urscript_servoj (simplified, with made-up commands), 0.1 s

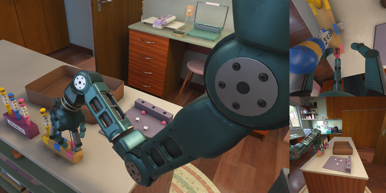R joints 30 22 99 32 -95 134, 491 -170 78, 0 0 -100, -90 -43 0, 46, tips 0 -23 152, 43 25 156, -19 11 153. Torso joints 672. Base. Camera 158 244 614, 20 -80 -56, -96 -28 6
servoj([0.5236, 0.3774, 1.7258, 0.5614, -1.6499, 2.3468])
rq_move(175)
set_thumb([0.000, -0.023, 0.152])
set_index([0.043, 0.025, 0.156])
set_middle([-0.019, 0.011, 0.153])
set_torso([0.672])
set_base([0.000, 0.000, 0.0000])

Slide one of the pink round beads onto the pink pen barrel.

rq_move(163)
set_index([0.054, 0.031, 0.154])
set_middle([-0.019, 0.011, 0.152])
set_base([0.000, 0.000, -0.0001])
